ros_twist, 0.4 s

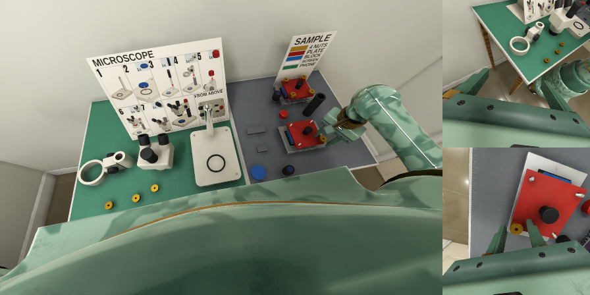R 303 -440 63, 0 -1 -100, 88 48 0, 42. L 201 590 148, 53 -52 -67, -71 -71 -1, 110. Base. Camera 121 -11 576, 39 -8 -92, -19 -98 0

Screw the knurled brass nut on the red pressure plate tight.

right_twist: {linear: {x: 0.000, y: 0.001, z: 0.000}, angular: {x: 0.00, y: 0.00, z: 0.00}}
right_gripper: {position: 0.000}
left_twist: {linear: {x: 0.000, y: 0.000, z: 0.000}, angular: {x: 0.00, y: 0.00, z: 0.00}}
left_gripper: {position: 0.110}
cmd_vel: {linear: {x: 0.000, y: 0.000}, angular: {z: 0.000}}
